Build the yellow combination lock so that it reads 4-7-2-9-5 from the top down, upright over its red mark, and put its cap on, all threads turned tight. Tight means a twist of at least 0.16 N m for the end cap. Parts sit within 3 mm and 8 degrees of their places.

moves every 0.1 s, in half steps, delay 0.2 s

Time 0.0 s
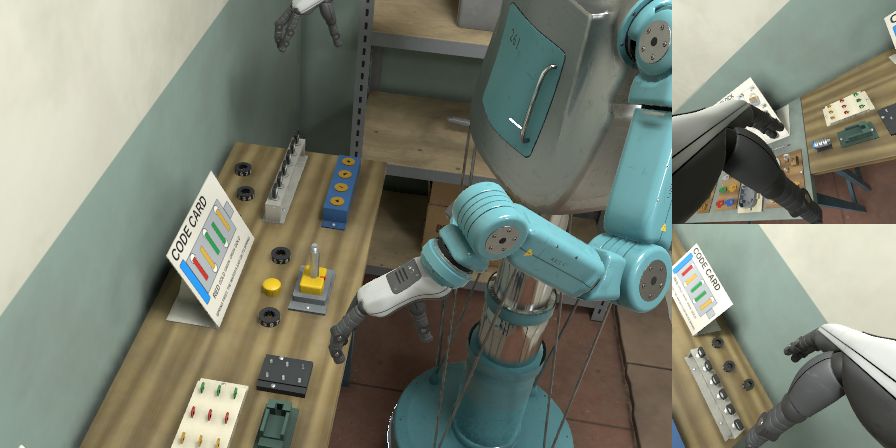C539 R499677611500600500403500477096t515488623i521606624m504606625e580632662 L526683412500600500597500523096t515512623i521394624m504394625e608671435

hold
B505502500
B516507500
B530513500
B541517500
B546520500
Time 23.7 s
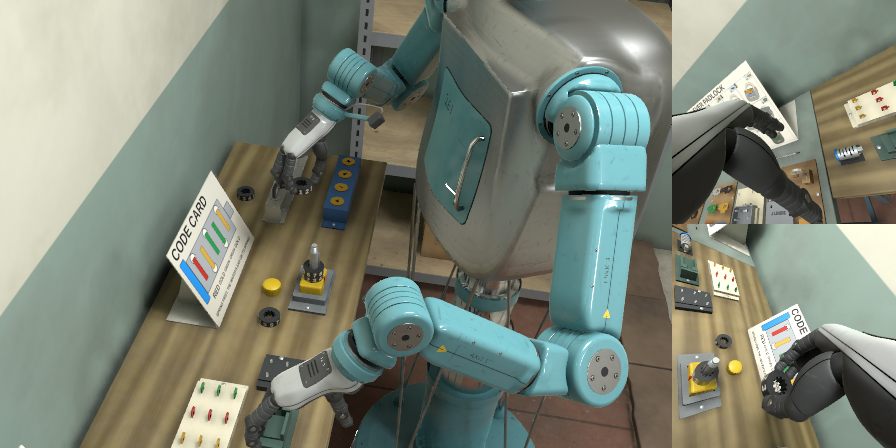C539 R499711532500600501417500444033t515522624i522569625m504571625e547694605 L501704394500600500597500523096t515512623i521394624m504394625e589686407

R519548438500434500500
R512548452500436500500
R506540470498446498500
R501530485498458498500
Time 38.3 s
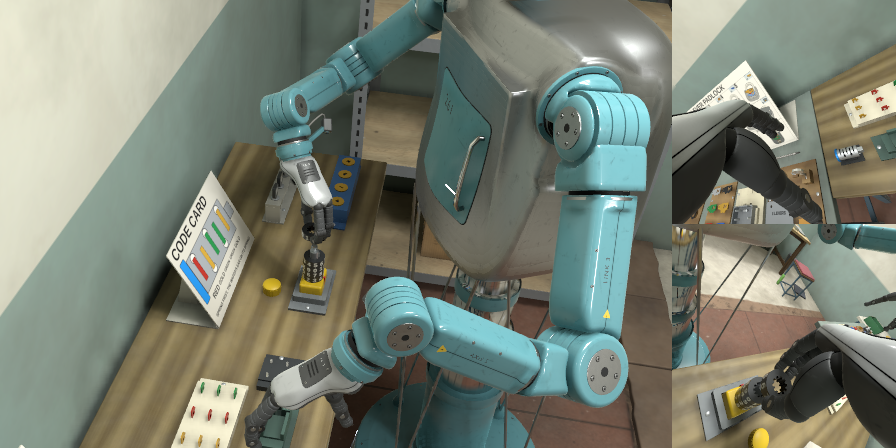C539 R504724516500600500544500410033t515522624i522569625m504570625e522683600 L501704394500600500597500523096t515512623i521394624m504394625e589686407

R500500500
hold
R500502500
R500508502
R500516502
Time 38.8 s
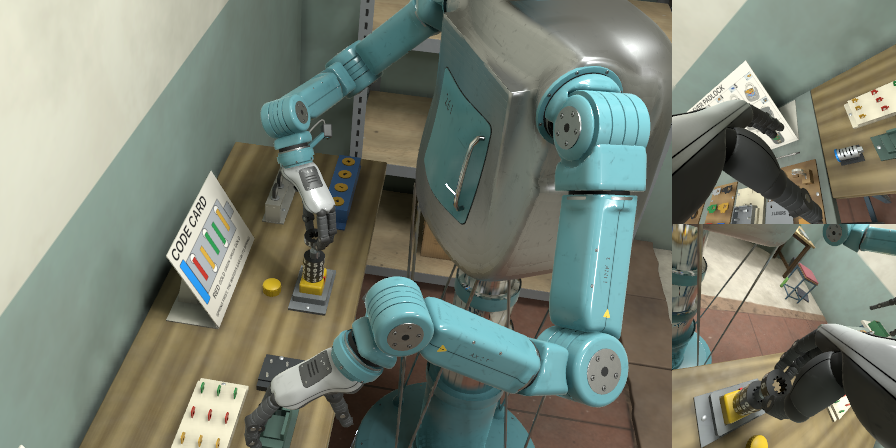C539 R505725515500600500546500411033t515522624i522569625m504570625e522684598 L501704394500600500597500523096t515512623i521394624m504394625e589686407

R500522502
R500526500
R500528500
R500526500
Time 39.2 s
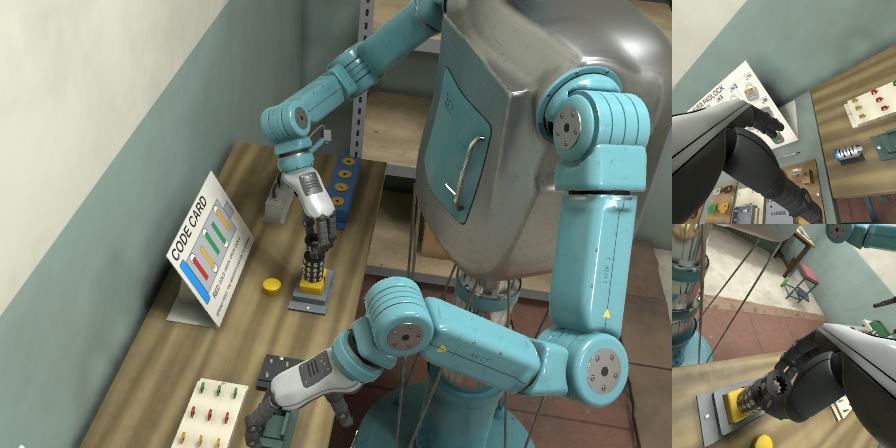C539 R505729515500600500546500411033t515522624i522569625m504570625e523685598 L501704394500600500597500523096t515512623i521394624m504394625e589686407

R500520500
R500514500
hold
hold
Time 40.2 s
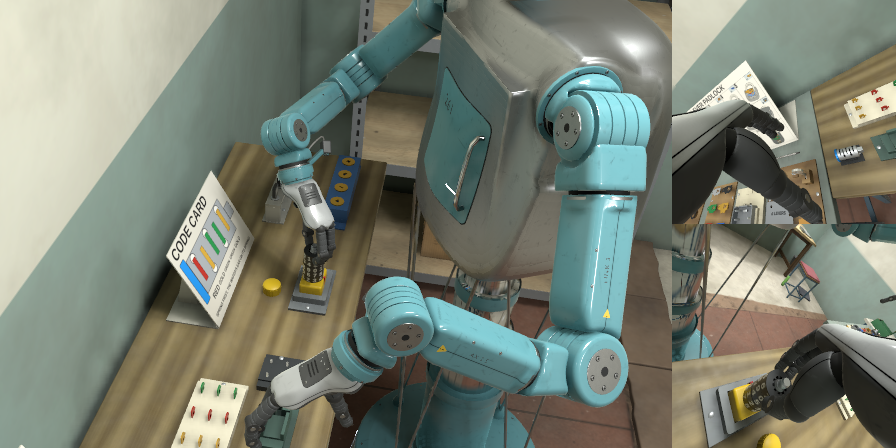C539 R505734515500600500546500411034t515521624i521570626m504570625e525686598 L501704394500600500597500523096t515512623i521394624m504394625e589686407

R498480500500502500500t500498500i500503500m500503500
R492470500500518500500t500496500i500505500m500505500
R477466499500536500500t500497500
R451484499500544500500
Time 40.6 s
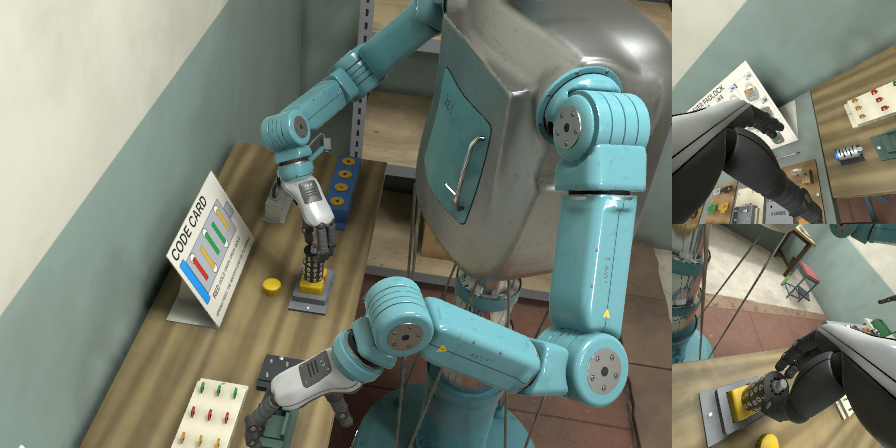C539 R505732515500600500545500411039t515519624i522573626m504573625e524686598 L501704394500600500597500523096t515512623i521394624m504394625e589686407

R428512498500544500500
R425544496500528500500
R438566497
R458576497
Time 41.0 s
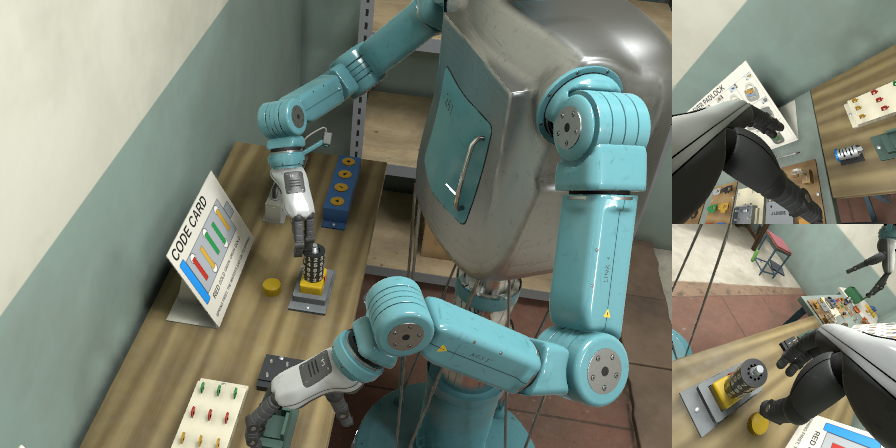C539 R493730515500600500515500401046t515516624i522577626m504577625e524686597 L501704394500600500597500523096t515512623i521394624m504394625e589686407

R475576499
R490560500
R498542498
R500522500
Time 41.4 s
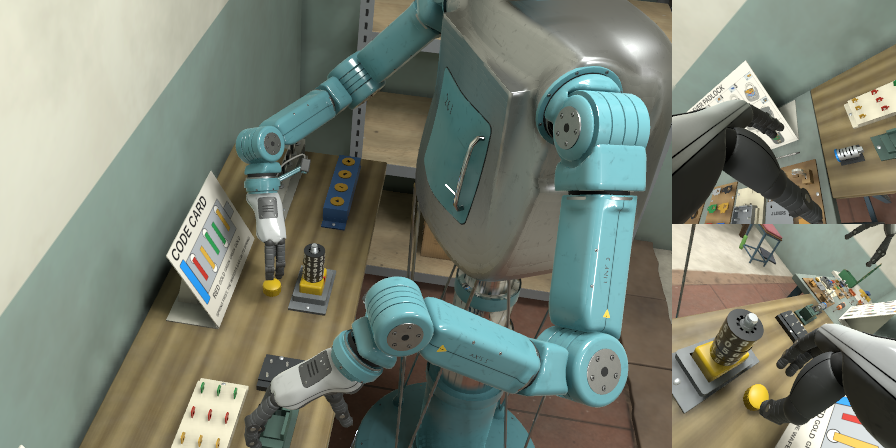C539 R485744515501600500513500401046t515516624i522577626m504577625e524688592 L501704394500600500597500523096t515512623i521394624m504394625e589686407

hold
hold
hold
R500516500t501504500i499496500m500497500
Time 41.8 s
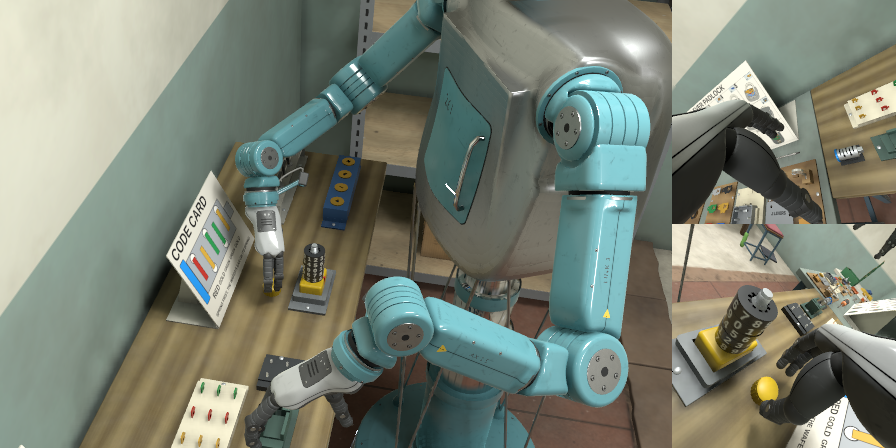C539 R485750515500600500513500401046t515516624i522577626m504577625e524689590 L501704394500600500597500523096t515512623i521394624m504394625e589686407

R500530500t501506500i499494500m500495500
R500530500i500494500m500495500
R500522500t500505500i500494500m500495500
R500512500t500504500i500494500m500495500
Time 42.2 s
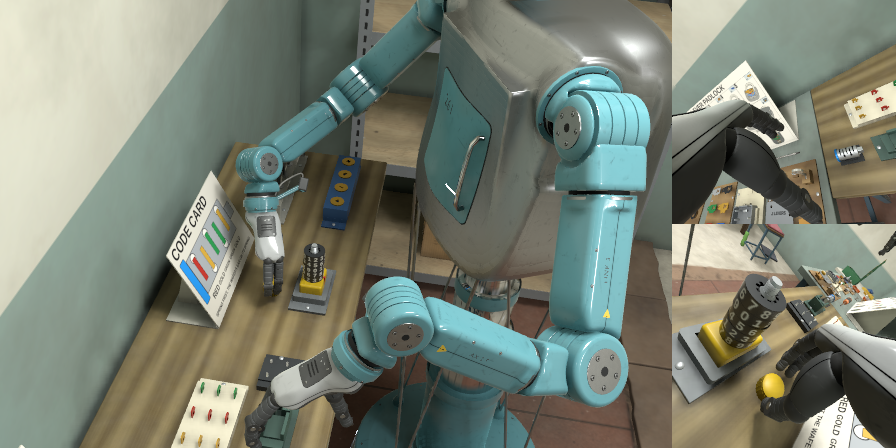C539 R485754515500600500513500401038t515520624i521573626m504574625e525689589 L501704394500600500597500523096t515512623i521394624m504394625e589686407

R500504500t500504500i500494500m500495500
Rt500499500i500499500m500495500
Rm500495500
Rt500507498i500494498m500499499
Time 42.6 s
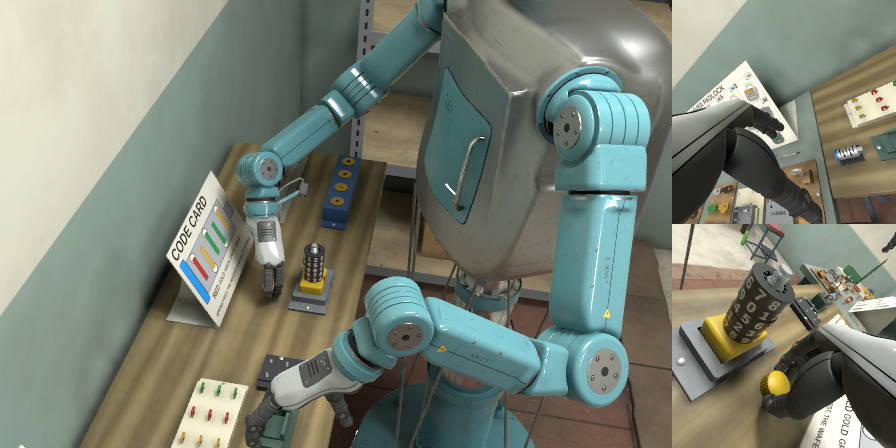C539 R485756515500600500513500401031t515523625i521568626m504568626e525690588 L501704394500600500597500523096t515512623i521394624m504394625e589686407

Rt501517496i500488497m500497498
R500498500500498500500t501520495i499487496
R500478500500490500500m501495499
R502454500500480500500t502518496
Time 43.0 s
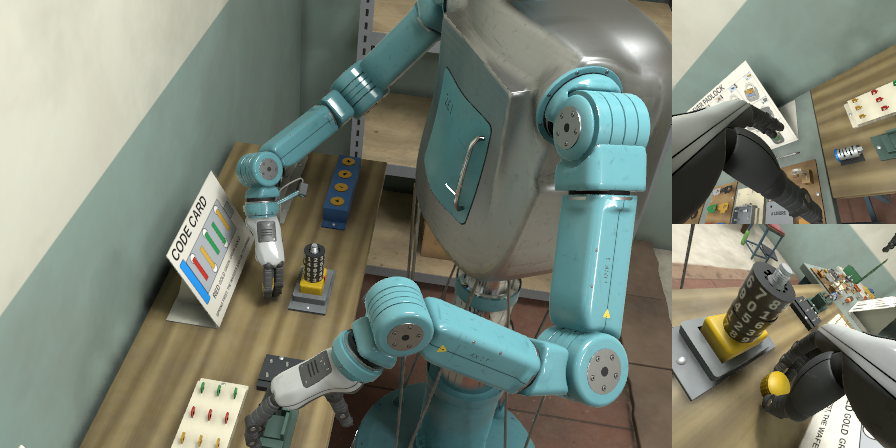C539 R485756515500600500513500401028t515523624i522566625m504567625e525690588 L501704394500600500597500523096t515512623i521394624m504394625e589686407

R506430499500472500500i500487497m501495498
R510414500500466500500t503519496
R518408500500462498500t503520495i499486496m500494498
R527406500500462498500t503522494i499484495m500493498
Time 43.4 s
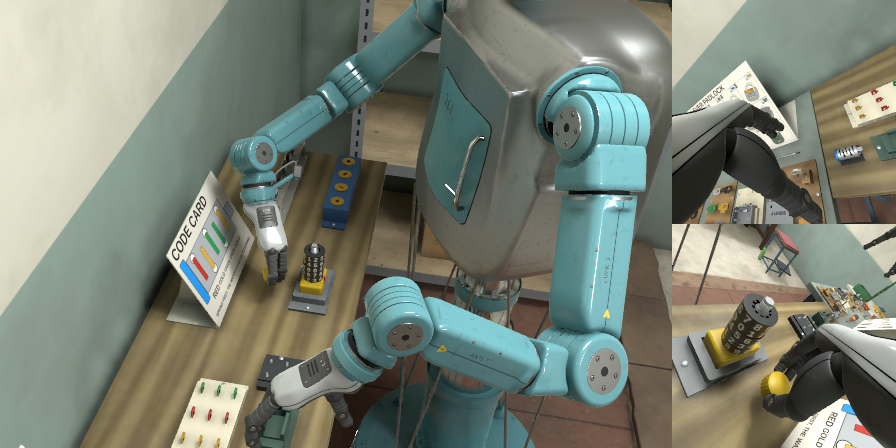C539 R486745515499600500530500404028t515524624i521566626m504567625e522687589 L501704394500600500597500523096t515512623i521394624m504394625e589686407

R537410500500462500500t503524493i499483494m500493497
R549418501500462500500
R560434501500462498500
R564454502502462498500
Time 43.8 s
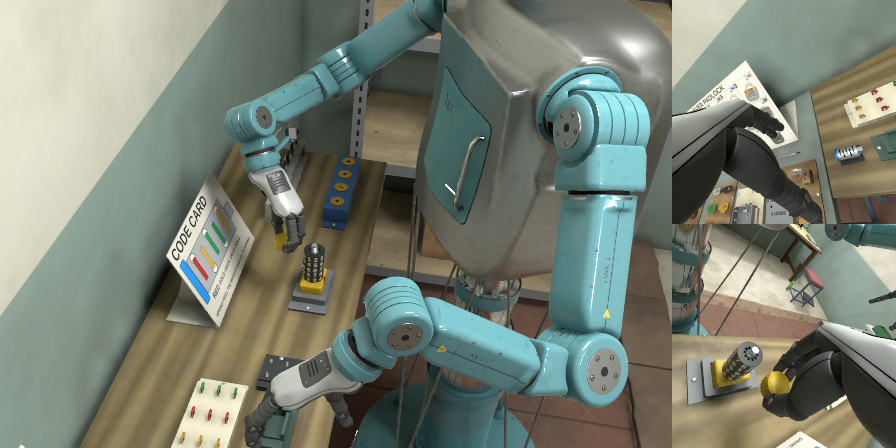C539 R492725515499600500555500417027t515524624i522566626m504567625e516682591 L501704394500600500597500523096t515512623i521394624m504394625e589686407

R549484501502468498500
R531506499500476498500
R514510499500486498500
hold
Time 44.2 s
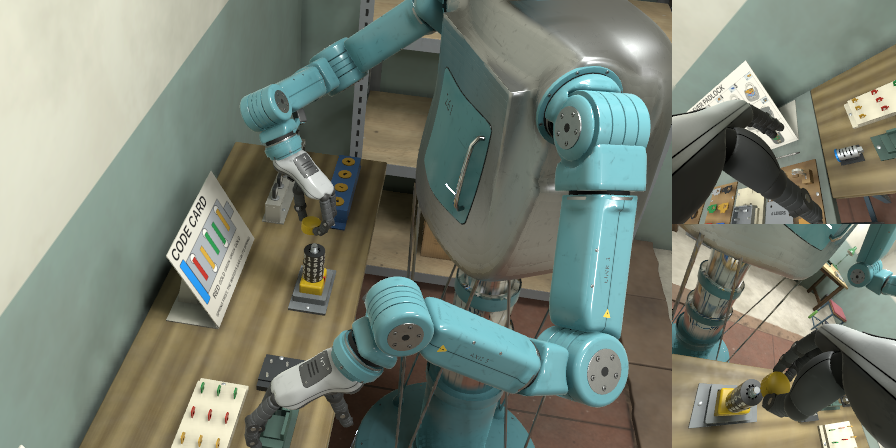C539 R504718515500600500575500434027t515524624i522566625m504567625e514680591 L501704394500600500597500523096t515512623i521394624m504394625e589686407

R500502500
hold
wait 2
R500516500
R500530500
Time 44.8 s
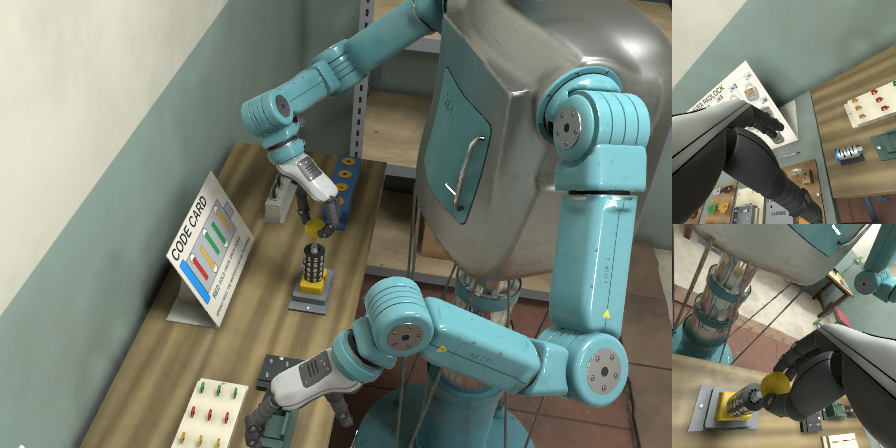C539 R505719515500600500577500437027t515524624i522566625m504567625e514680590 L501704394500600500597500523096t515512623i521394624m504394625e589686407

R500534500
R500530500
R500524500
R500518500
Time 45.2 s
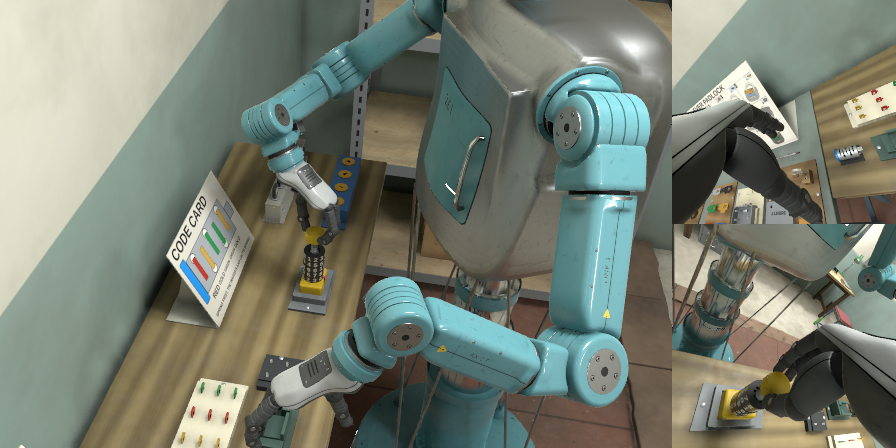C539 R505725515500600500577500437027t515524624i522566625m504567625e516682590 L501704394500600500597500523096t515512623i521394624m504394625e589686407

R500512500t504525493
R500508500
hold
hold
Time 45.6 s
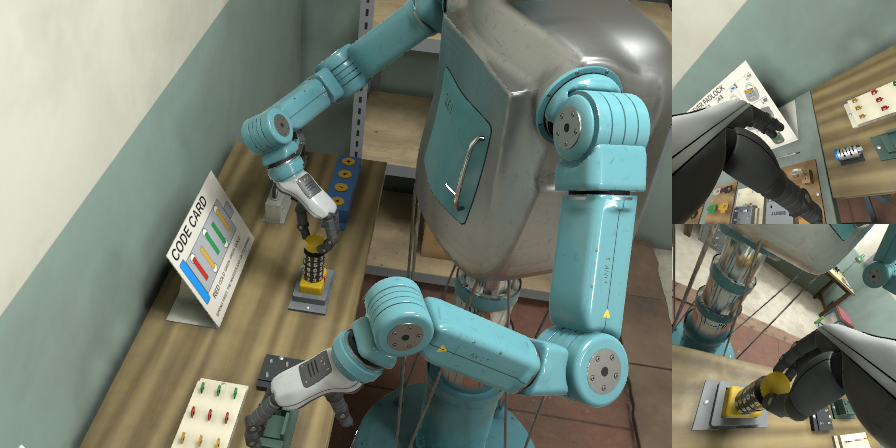C539 R505728515500600500577500437027t515524624i522565625m504566625e516683590 L501704394500600500597500523096t515512623i521394624m504394625e589686407

R500500500500522500500
R500502498500548500500
R500502498500572500500
R500502498500590500500
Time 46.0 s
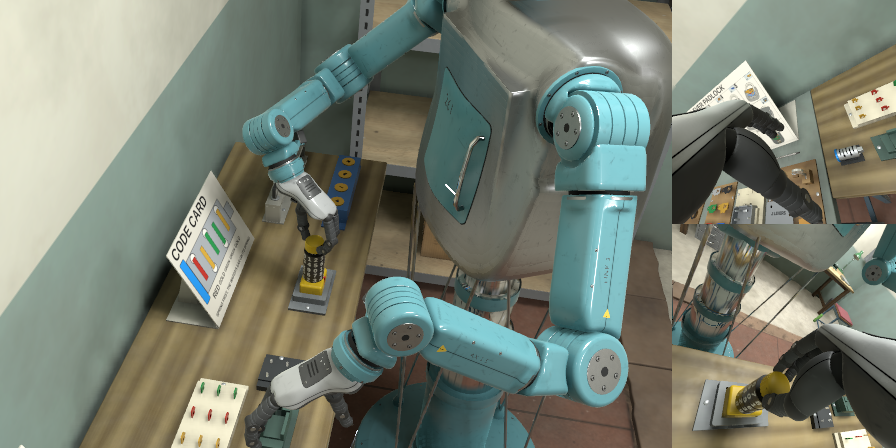C539 R505729515500600500573500432027t516524624i522566625m504566625e517683591 L501704394500600500597500523096t515512623i521394624m504394625e589686407

R500502498498598500500
R500502498498600502500
R498502498500600500500
R498500498500600500500e584544490
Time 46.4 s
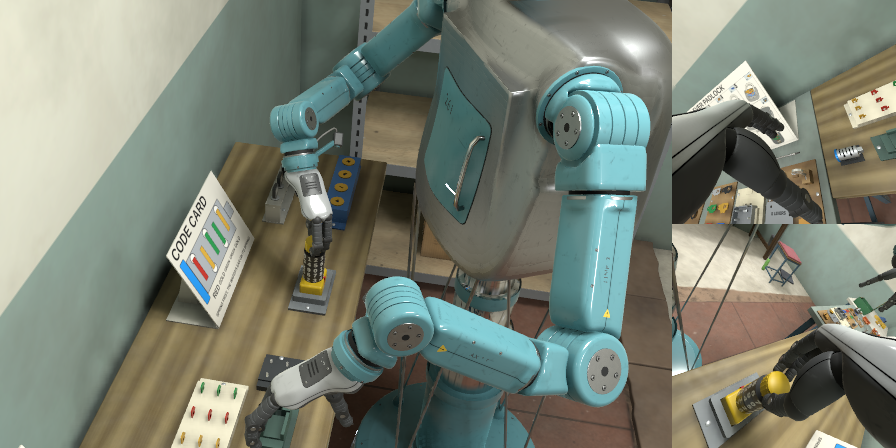C539 R505729515500600500520500402027t516524624i522565625m504566625e528687601 L501704394500600500597500523096t515512623i521394624m504394625e589686407

R498500498498600500500
R498500498498600502500
R498500500500600502500t505525493i498484495m500494499
R496500501500600500500
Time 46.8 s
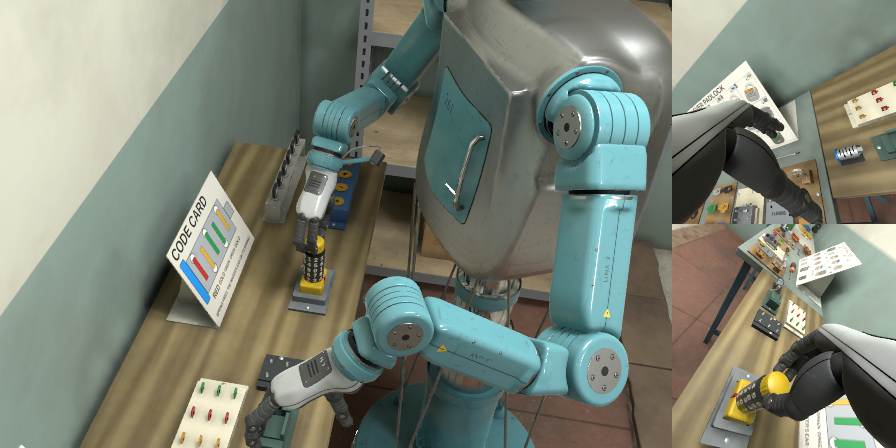C539 R504729515500600500449500414027t515524624i522565625m504566625e545696600 L501704394500600500597500523096t515512623i521394624m504394625e589686407

R498502500502602500500e547524414
R498502500502594500500e507512429
R498500500500558502500
R500500500500522502500
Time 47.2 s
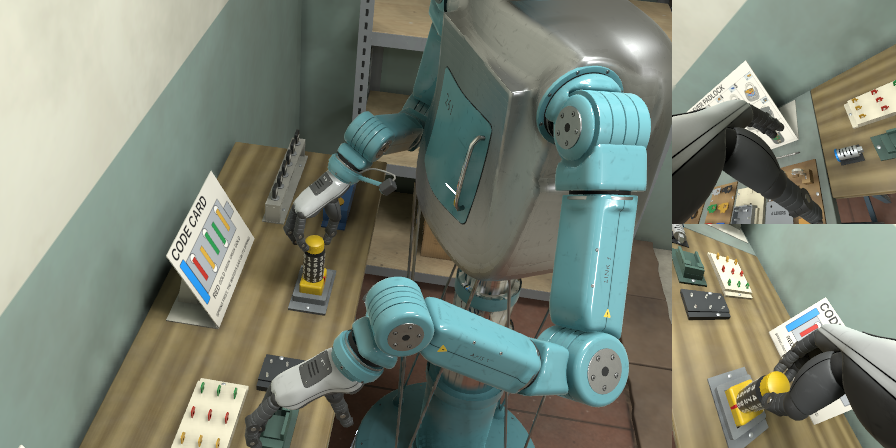C539 R504729515501600500404501472027t517524624i521566626m504566625e561703583 L501704394500600500597500523096t515512623i521394624m504394625e589686407

hold
Rt502524492
Rt501518495i499487496m500496498
R500500500502496500500t500506499i500496499m500499500
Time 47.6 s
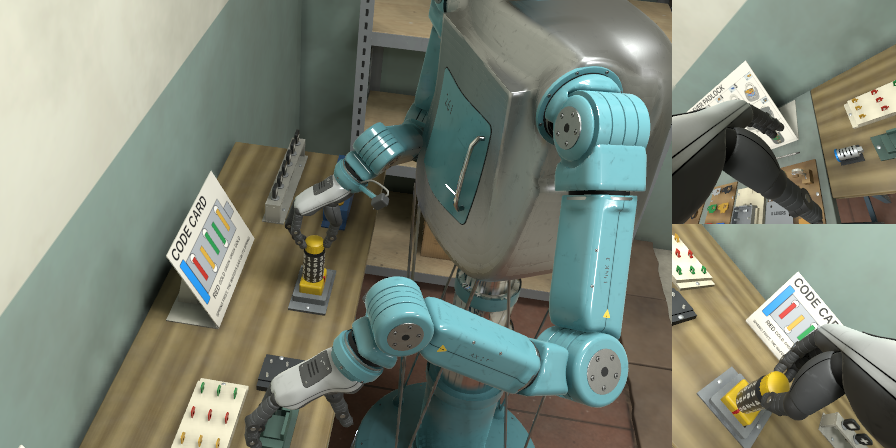C539 R504729515500600500400500498027t517524624i521566626m504566625e561704578 L501704394500600500597500523096t515512623i521394624m504394625e589686407

R502502500502490500500t500499500i500501500m500501500
R502502502500478500500t500499500i500501500m500501500
R502502500500462500500t500498500i500501500m500502500e477492546
R500502500500434500500t500498500i500501500m500502500
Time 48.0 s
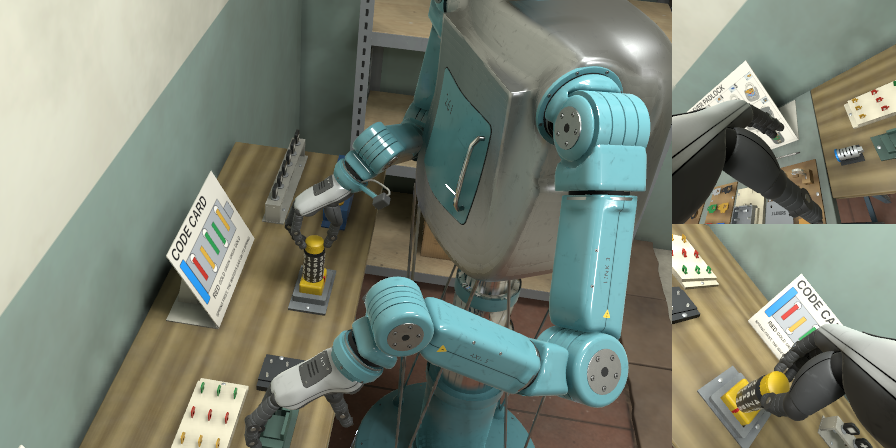C539 R504729515500600500400500493030t517523624i521568626m504568626e560704578 L501704394500600500597500523096t515512623i521394624m504394625e589686407

R500502500500410500500t499495500i500506500m500506500
R500500502500398498500t498496500i500506499
R502498502500396498500t498499500i500504499
R502498500498396498500i500501500
